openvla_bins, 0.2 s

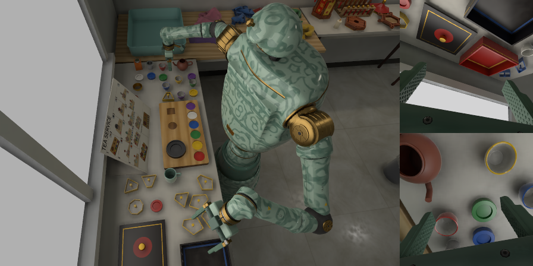R -191 -447 1435, -5 53 85, 7 85 -52, 94. L 12 340 761, -60 64 47, 47 76 -44, 110. Base. Camera 1095, 4 -52 -85

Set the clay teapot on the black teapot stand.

153 106 144 128 128 128 218 128 128 128 128 128 128 255 128 128 128
